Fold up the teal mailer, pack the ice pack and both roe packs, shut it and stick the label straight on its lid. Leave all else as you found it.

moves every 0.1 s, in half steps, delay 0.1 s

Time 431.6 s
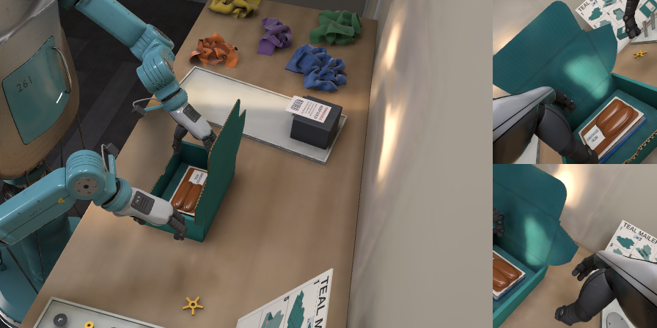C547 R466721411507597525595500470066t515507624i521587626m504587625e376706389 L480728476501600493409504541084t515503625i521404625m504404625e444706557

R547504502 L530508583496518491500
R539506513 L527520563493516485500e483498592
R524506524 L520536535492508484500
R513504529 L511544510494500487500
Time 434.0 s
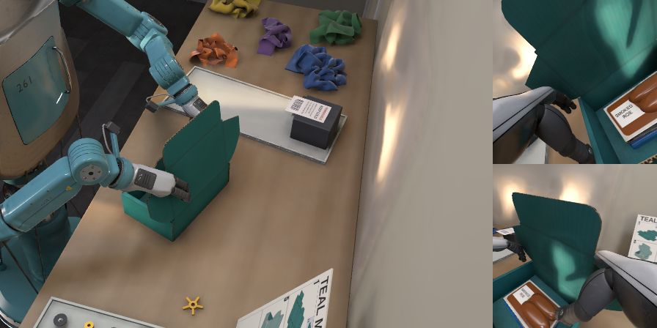C547 R465722440517584552595500469064t515506624i522584625m504587625e373717401 L487738489513598487412518544084t517503625i521404625m504404625e437710574

hold
Lt501499500
Ri499501500
R496502491498504501500 L497492499501504502500
R488500475495512503500 L493478499502510504500
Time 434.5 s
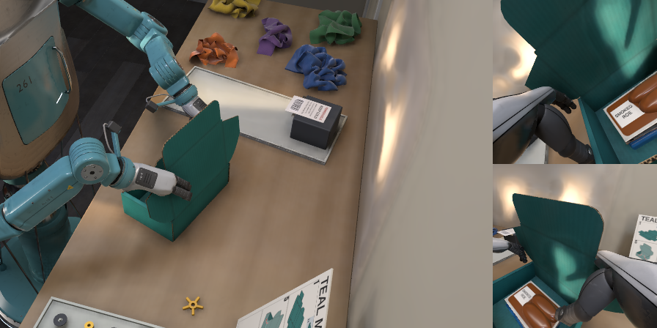C547 R465722439517584551595500468066t515506624i521587625m504587625e373717401 L486738488513598488413517545084t516502625i521404625m504404625e438710574

R482500462488516503500 L489474496501522502500t501500500
R481498458486516504500 L488484492501534502500
R481500463487516506500 L486494489501540502500
R480500467485514507500 L488498488500544500500t500501500
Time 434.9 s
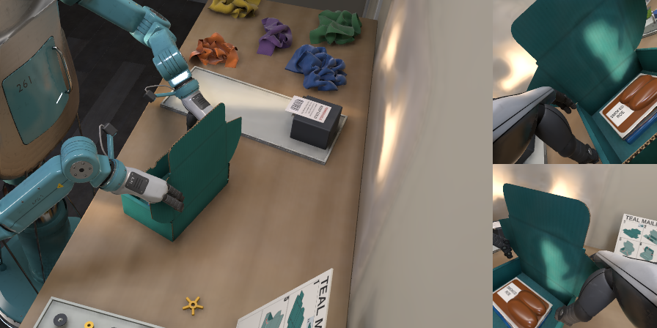C547 R462722432520588543591500459066t515506624i521587625m504587625e371717399 L484734487509599486422516561083t516502625i521404625m504404625e439707577

R479500470485514507500 L490502487500544500500
R481500473486514509500 L491504485502540504500
R480502476485512509500 L494510487504530505500t500501500
R480502476485512509500 L498520492508516507500
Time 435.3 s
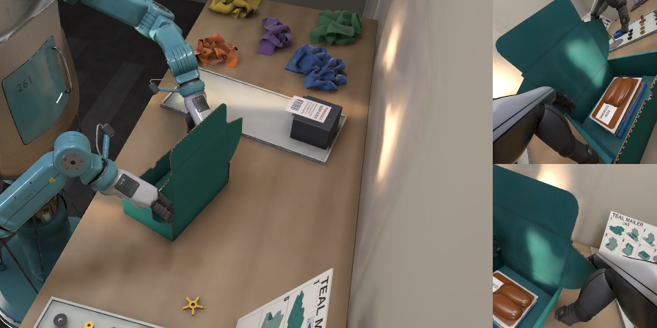C547 R457722425518594530586500449066t515506624i521587625m504587625e370715396 L481735484503599486445513583085t515503624i521404625m504404625e443702578

R484502481488508508500 L500524496510504508500
L501524497512500508500
R507502492496498502500 L502520499509494505500
R527502487496490502500 L506510499503484503500t500499500
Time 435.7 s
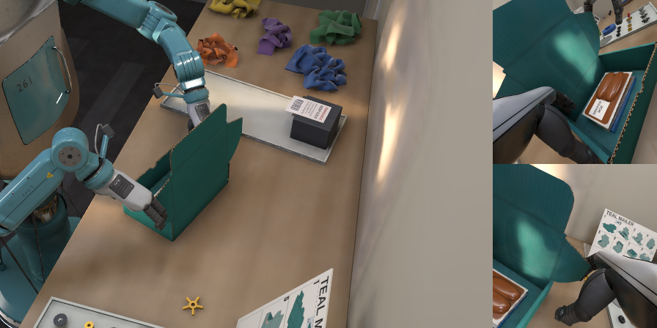C547 R455723422516596524584500446066t515506624i521587625m504587625e370714395 L481740484498600494445504584085t515504624i521404625m504404625e445702575

R539500484498484501500 L506502499501478502500
R545500483500480500500 L504500498500476500500t501498500
R545502483500480500500 L503500497499476498500
R546502485500480500500 L504500498499476498500t503497500
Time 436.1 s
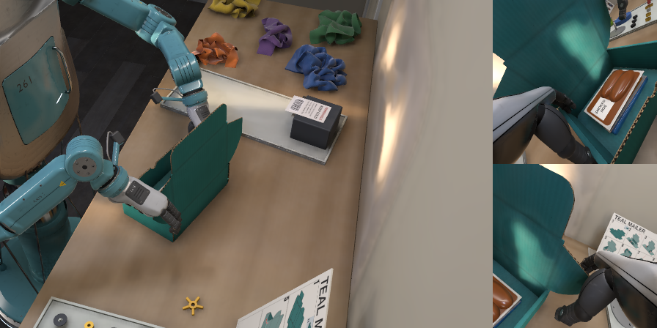C547 R463723419512596525590500456066t515506624i521587625m504587625e374712394 L482740484498600494434503575086t513505624i521404625m505403625e444703573

R547502487500482500500 L504500500500476500500m499500501
R547502487499482498500 L504500498500476500500t504497501
R535502490499486498500 L504500498500480500500t504497501m498501501
R516500497
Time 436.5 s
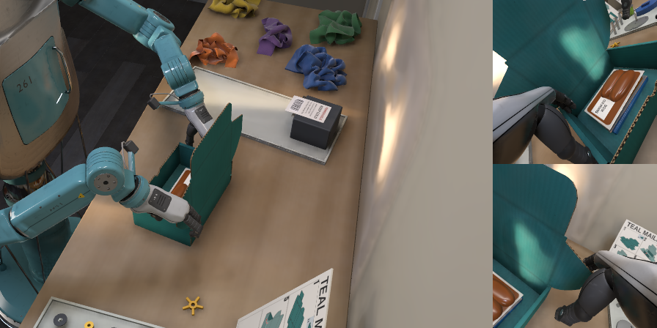C547 R473724416508596526595500470066t515506624i521587625m504587625e381707394 L483740483499600493422504562085t514503624i521404625m505403626e442706571

L500500500502496499500
R500500500500500500500
Lm499502500
hold
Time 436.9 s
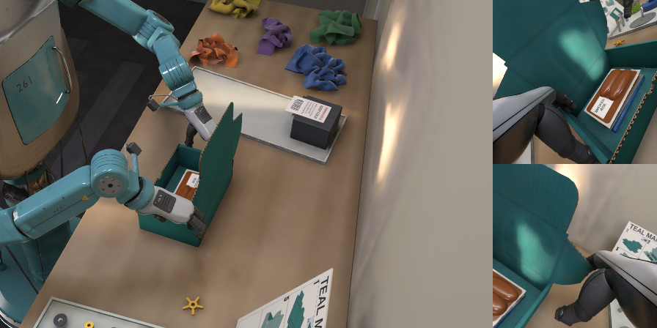C547 R474723416508596526595500470066t515506624i521587625m504587625e382707394 L483740483500600494421504561085t515503624i521404625m504403626e442706570

R498500501 Lm499502499
R486500504500502500500
R475502507500504500500 Lm499502499
R468502508502504499500
R468502508504504498500
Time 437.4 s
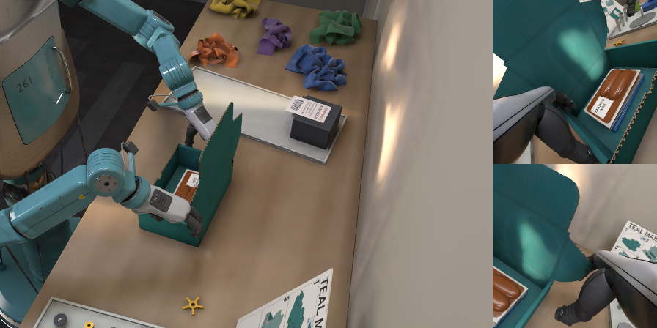C547 R470724417509596526595500468066t515506624i521587625m504587625e378709394 L483740483500600494421504562084t515503624i521404625m504403625e442706570

R468502508504502498500 Lm499503500
R469502510504500500500e473504488 Lt502498501
R468500512504500500500i501497501
R471500513506500499500
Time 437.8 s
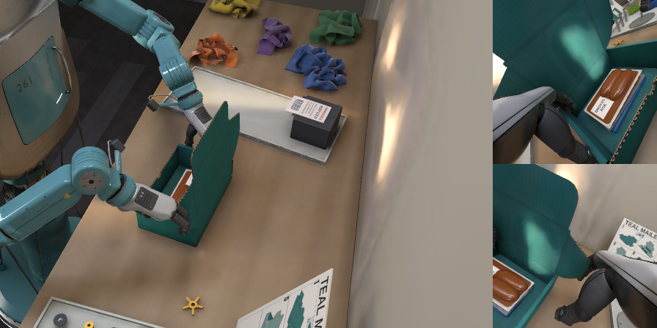C547 R464724419510595529594500467068t515506624i521590625m504587625e372710392 L483740483500600494422504562085t514503624i521404625m505404625e442706570

R473500517506500499500i501495501 L503500501t505497501
R475498518505498497500i500494500 Lt506496501m497502501
R484498512i500493500
Ri500493500 Lt507496501
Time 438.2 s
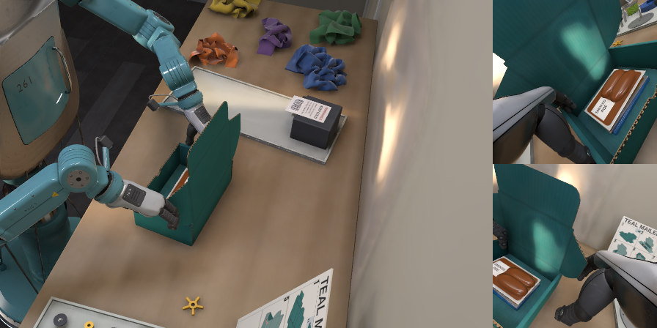C547 R459724422511594532594500467068t515506624i521591626m504587625e369711392 L483740483500600494422504563085t512504624i521404625m505404625e443706570

Ri500493500 Lt506497501m497501500
Lt504494501i500503500m498502499
Lt503490502i500506501m499503500
Lt503489502i500506501
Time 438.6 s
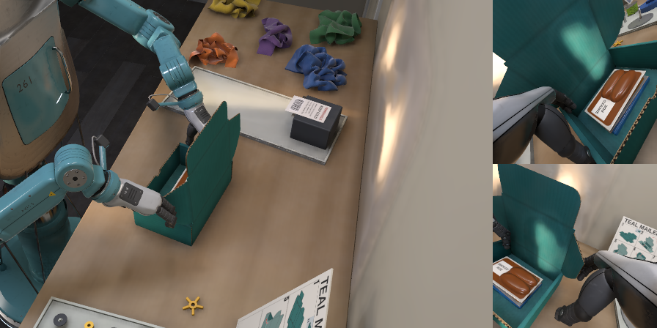C547 R458724422512594532595499467066t515506624i521588625m504587625e368712391 L483740483500600494422504563085t512504624i521404625m505403626e443706571

R498498510504500500500i500495500 Lt503491501i500503501
R495496522510500498500 Lt504494501m498503500
R495494533515500495500
R500494538516500492500 Lt505496501i500499500
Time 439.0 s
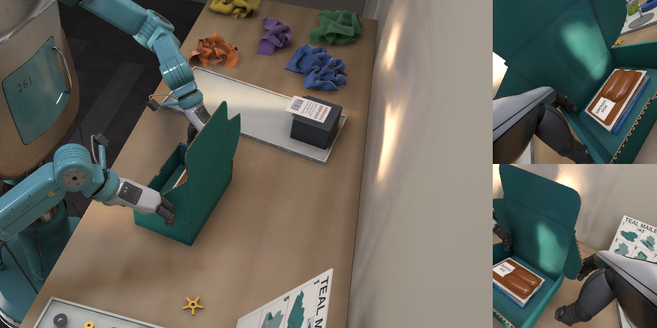C547 R458723425513592537594500467065t515506624i521586625m504587625e367713393 L483740483500600494422504562079t510500625i521409627m506403626e443706571

R506496537516498492500
R512498536515498495500i501498500
R518500534514500496500
R522500534514500496500i502500500
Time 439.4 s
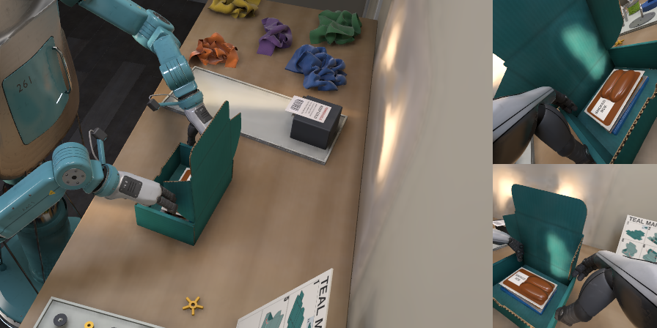C547 R459722433516587547594500467064t515506624i520584625m504587625e368716397 L483740483500600494422504562079t511500625i521409627m505404626e443706570

R518500525509500496500i502501500
Ri501502501 Lt503497501
Ri501502501 Lt502498500i500499499
Ri500503500 Lt502500500m500500499
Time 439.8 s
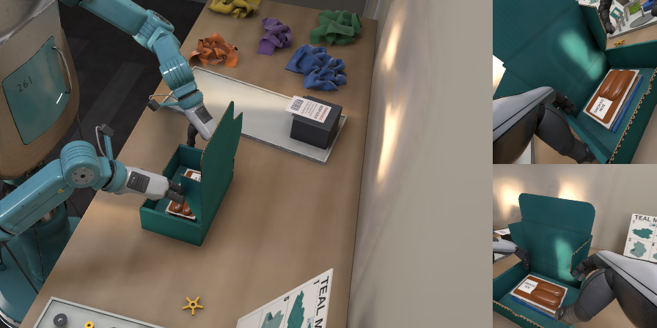C547 R462722437518584551594500467065t515506624i522584625m504587625e370717399 L483740483500600494421504561077t513499625i521409627m504405626e442706570

Li500498500
R502502499498496501500t500497500i500505500m500503500 Lt502501500i500498500m500499500
R505508496487482500500i500506500 Li500498500
R510514493475466498500m500502500 Lt502501500
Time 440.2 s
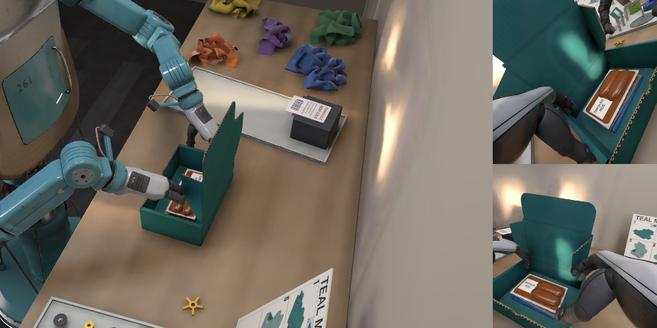C547 R462722437517585550595499469068t515505624i522588626m504589625e370717399 L483740483500600494421504561079t513499625i521406626m504405625e443706570

R511520490468460497500t500497500i500506499m500502500 Lt502504499i500497499m500499500
R508526490465458496500t500497500i500507499m500503500 Lt503504499
R505534491465458496500t500497500i500507499 Lt503504499
R504540494468462497500
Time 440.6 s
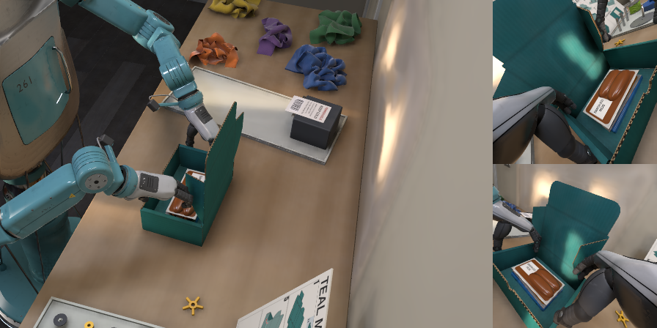C547 R464728434506595530600493503077t515502624i521594625m504592625e374711394 L483740483500600494421504561084t514503624i521404625m504404625e442706570

R503544497477474498500
R501544497486484498500 L498496501
R499542498i500501500 L496474506498504501500e509484514
R500538500i501500500 L499450516494506501500t501498500i500502500
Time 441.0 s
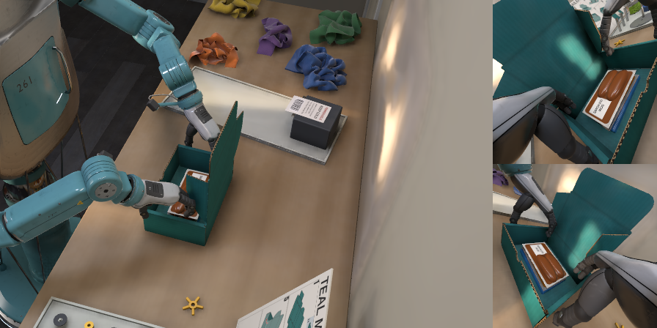C547 R464738433504598519598493518079t515501624i521597625m504593625e373711394 L483738484500600493422504562086t516504624i521403625m504404625e443705571

R500524500i500499500 L508444541489492505500t500493501i500504501m500502500
R501510502500502500500i500497501m501501500 L519450564487476510500t500487501i500508501m500504500
R499500503500506500500 L526460580485464516500t499496500i500503500m500502500
R499498503500510500500i500498500 L532466582485460516500t499497500i500501500m500501500
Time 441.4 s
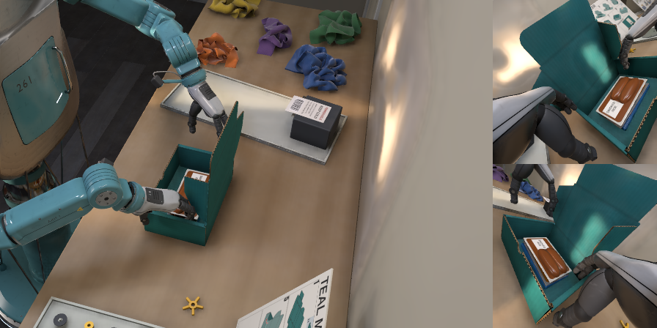C547 R464741433505598519598492516078t515501624i521595626m504593625e372713394 L486727495495599484413504550072t516495625i521410626m504407625e442701582

R500500500498512501500m501501500 L548472561489464514500t500489500i500507500m500505500
R500500500498512501500i500499500 L565476532492474510500t500498500i500504500
L571486491494486505500m500505500
L561494461498494501500
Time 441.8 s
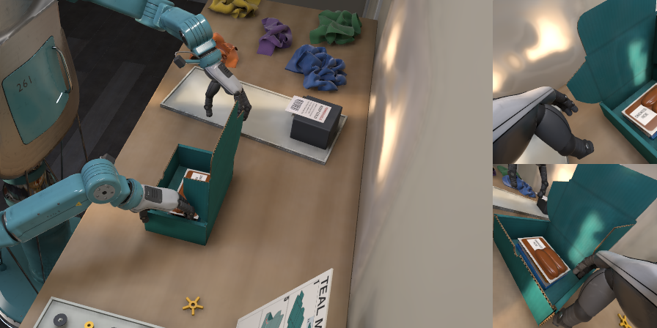C547 R464741433506598518599493508078t515500624i521594625m505594625e372714395 L496723503491597476405500532063t515490625i521414626m504411625e442699585

Rm499500500 L525504444
L490508445
Rm498500500 L468508469497500499500
L463504495496500500500
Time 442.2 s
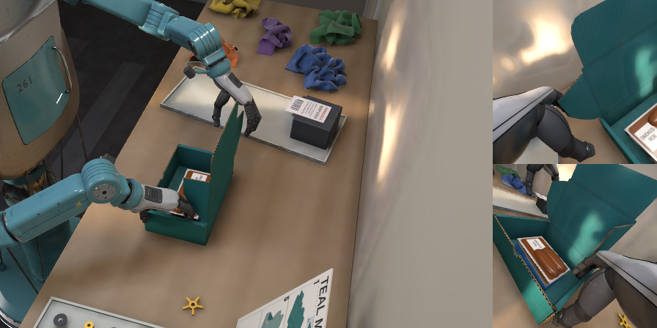C547 R464741433506598518599493509078t515500624i521593626m505594625e372714396 L498723492492596475405500531066t515494624i521413626m504412625e446700574

L461502511496500502500
L461500511495500503500e487504530
Rm499499500 L460500510495500503500
L459500508495502503500
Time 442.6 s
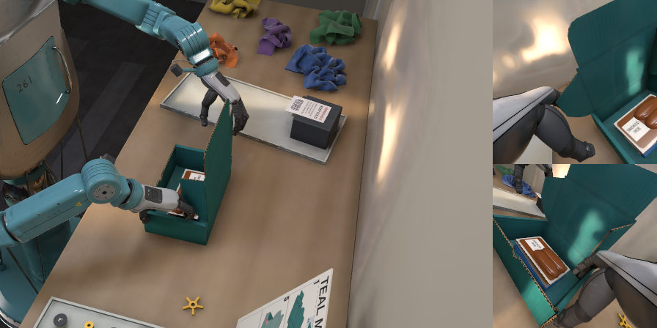C547 R464741433506598518599493509079t512500624i521593626m505594625e372714395 L490724495491595471405500531067t515494624i521411625m504412625e443701580

Rt504500500 L460500505495502503500
Rt506501500m498498499 L463498502494500501500
Rt508502501i500502499 L475498498i501504500
Rt510502501 L488500497498502501500i501505500
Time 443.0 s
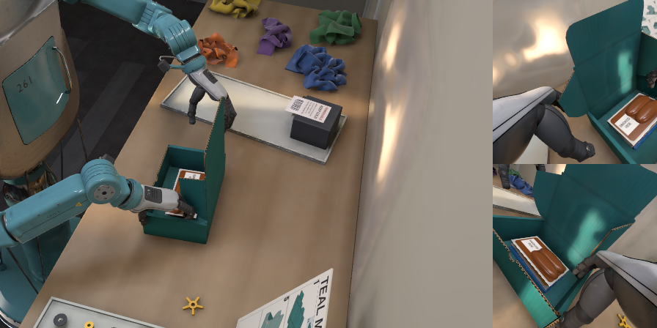C547 R464741433505598517599493510079t509499623i521592626m505593625e372714395 L484723495490594468405501530068t515494624i520409625m504412625e440703583

Rt511503501m497499500 L497500497i501506500
Rt512503501 Li501507500
Rt512504501
Rt513504501m496499500 Li501507500
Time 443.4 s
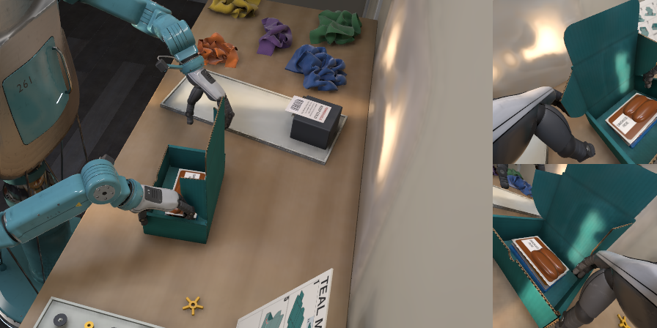C547 R464741433505598517599493511080t510499624i521593625m505593625e372714395 L483723495490594468405500531068t515494624i521411625m504412625e440703583

Rt514504501
Rt515504501 Li501507500
Rt515505501i499502500
Rt515505501 Li501507501
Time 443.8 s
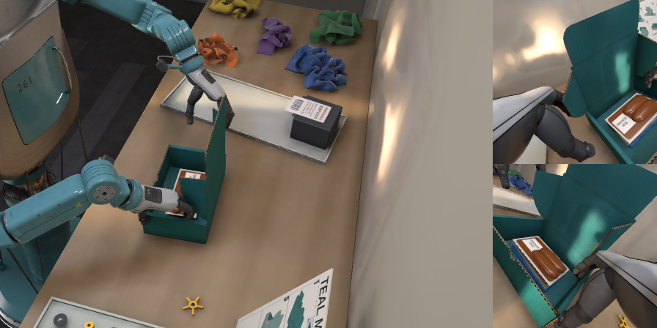C547 R463741433505598517599493511080t512499624i521593625m505593625e372713395 L483723495490594468405500531067t515494624i521412625m504412625e440703583

Rt515506501m496499500
Ri500501500 Li500506501
Rt514506501m495499500
Li500504500
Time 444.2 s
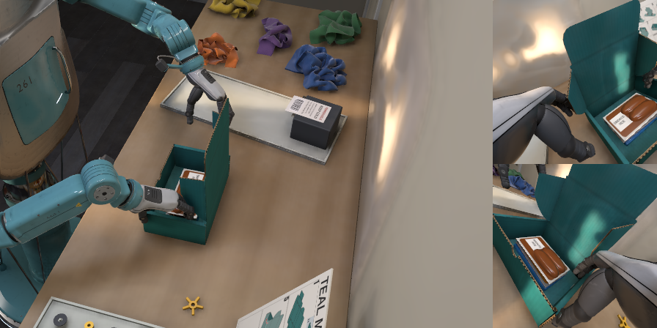C547 R463741433505598517599493511079t517500624i520594625m504593625e372713395 L483723495490594468405500531066t515494624i522415626m504412625e440703583

Ri501500500
Rt508505500 Li500502500
Rt504503500i500499500 Li500498500
Rt502501500i500499500 Li500496500
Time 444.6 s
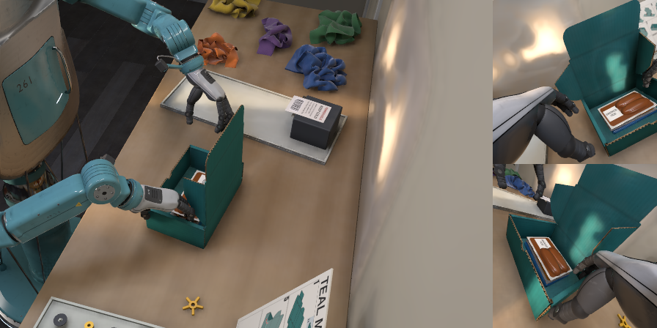C547 R464741433506598518599493509075t525504625i521594625m501594625e372714395 L483723495489594468405500531064t515494624i522417626m504412625e440703583

Rt500500501 Li500496500
Rt499499500 L507500497498502501500
Rt497499500m500498501 L520500491496506502500
Rt494497499i500499500m502499500 L531498486496510502500
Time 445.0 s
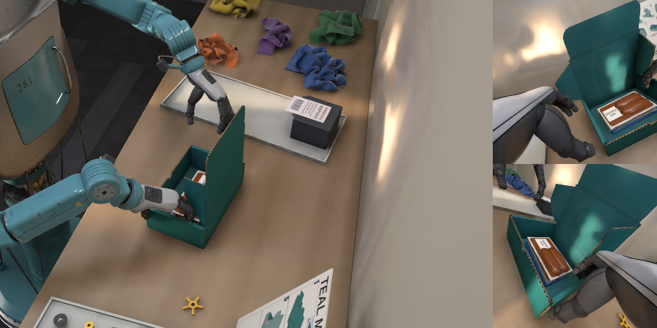C547 R464741433506598518599493509076t523503625i521594625m501594625e372714396 L485723494488594467406500533066t515494624i522414626m504412625e441703583

Rt493501500i500496500m503498500 L535498481496512502500
Rt494498499i500499500m502500500 L533498480495512503500
Rt496499500i500501500m502500500 L528498480493510503500
Rm502500500 L517496479490508502500
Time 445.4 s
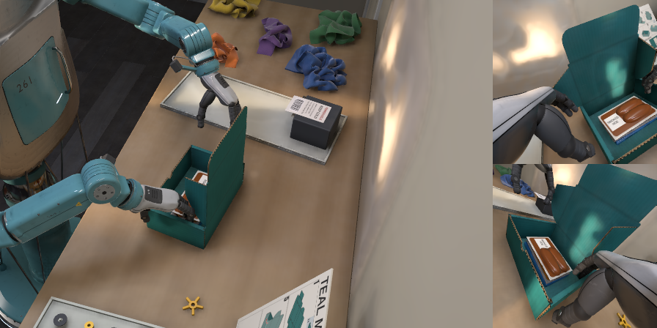C547 R464741433506598518599493508076t517502625i521591625m503594625e372714395 L491723490484592465409499541066t515494624i522413626m504412625e443702579

Rt499499500 L496496478486504504500
Rm502499500 L484498474485502507500
L482498471485500507500
L489500467487500506500
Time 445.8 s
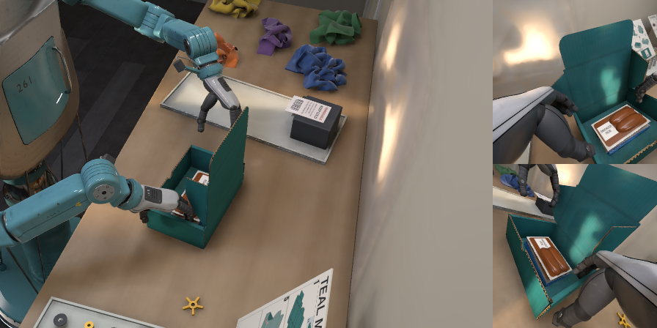C547 R464741433506598518599493508078t515500625i521593625m504593625e372714396 L490722485479588457410500543066t515494624i522413626m504412625e443703577

L495500465489500505500
L497502470491500504500
hold
Rm500500499
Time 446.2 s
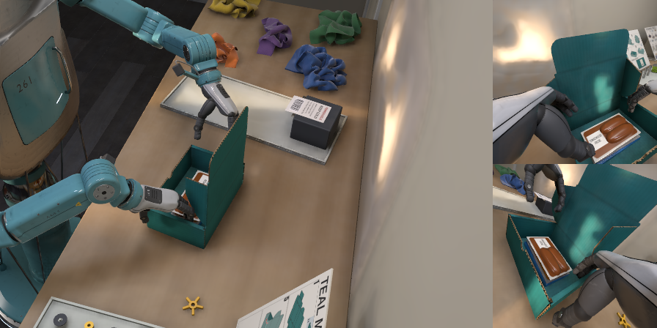C547 R464741433506598518599493508078t515500625i521593625m505593626e372714396 L488722478476584451410500543066t515494624i522413626m504412625e442705573

hold
hold
L500500500
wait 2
Rm499500501 Le492514488
Le480532472
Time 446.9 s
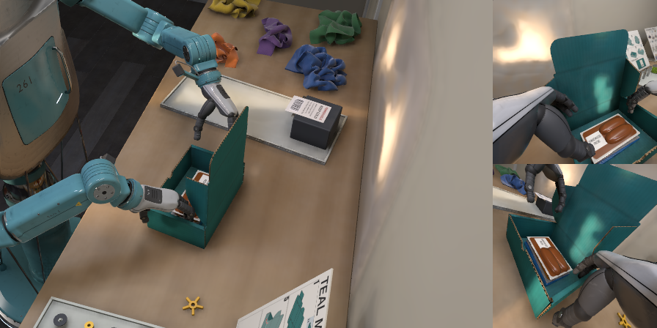C547 R464741433506598518599493508078t515500625i521593625m504593625e372714396 L489722478477584451410500543066t515494624i522413626m504412625e442706572

Le473540460
Le470540454
Le468538451
Rm500501500 Le475526461
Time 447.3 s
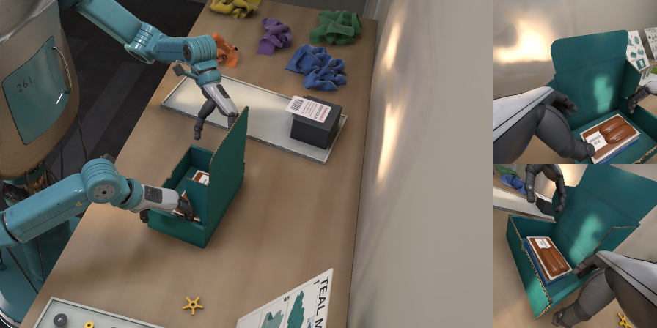C547 R464741433506598518599493508078t515500625i521593625m504593626e372714396 L488722478476584451410500543066t515494624i522413626m504412625e437713565

hold
hold
Rm500500499
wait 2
R501500502500502500500i500499500 L484502541509494496500
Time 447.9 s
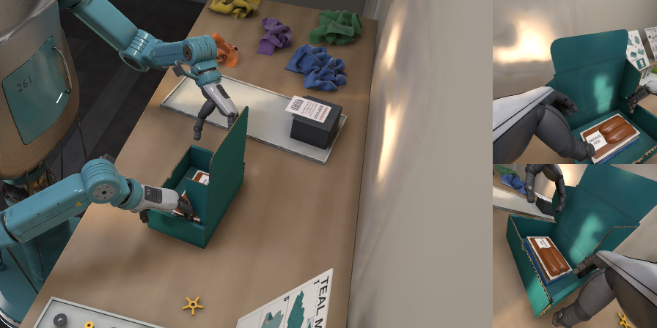C547 R464741433506598518599493508078t515500625i521593625m504594625e372714396 L488722478477584451410500543066t515494624i522413626m504412625e434716560

R502500504t500505500i500496500m500498500 L472502581518490492500
R501498506500504500500t500515501i500489501m500494500 L489502604522492490500
Rt500519500i500487500m500492500 L519500599523498492500
R502500504500502500500t501525498i500483499m501489499 L555500571519500493500
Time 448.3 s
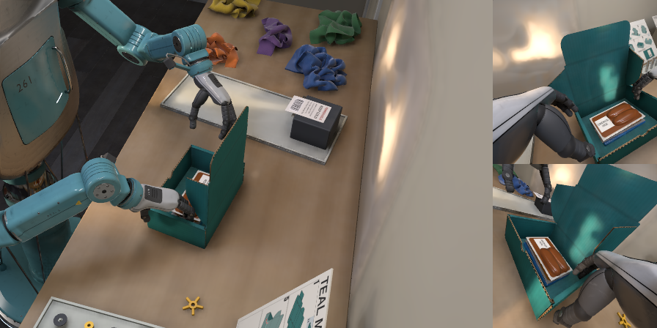C547 R464741433506598518600493506071t515505625i521589626m504592625e372714396 L486723492483589459408501539066t515494624i522413626m504412625e431717571

R502502504500504500500t501517497i500489499m501490499 L579500536514500496500
R501502506t501488499i500508500m500499500 L582500495
R500500504501504502500t501480500 L567498460
R501500502t502478499 L531498439497500499500
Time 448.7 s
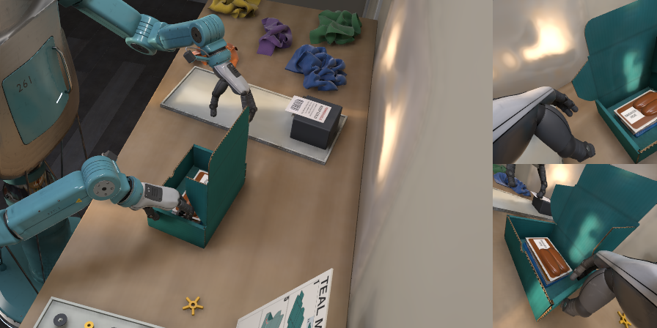C547 R464741434507598518600492504052t514516624i521580626m505586625e372715397 L501723500486594468408499539066t515494624i522413626m504412625e440709569

Rt501491500m500501501 L496498438494500501500
R500500500498500501500t500501500 L474500459492500502500
Ri500501500m500501500 L469502486490500502500
Rt500504500 L467504500491500504500
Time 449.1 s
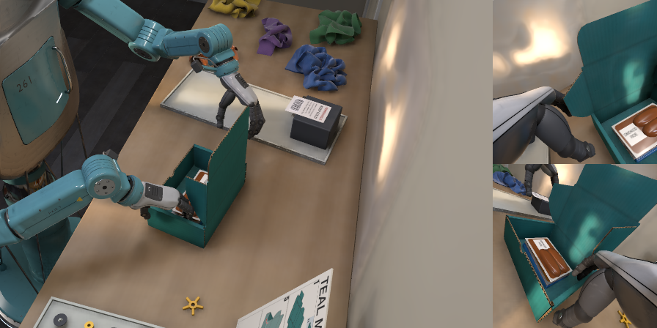C547 R464741434506598518600493503069t515503624i521587625m504588626e372715397 L501723490485592464408500539066t515494624i521413626m504412625e439711565

Rt500502500 L465502501491500504500i500500499
L464502494491500504500
L466502489491500504500
L472500482491500504500i500501500
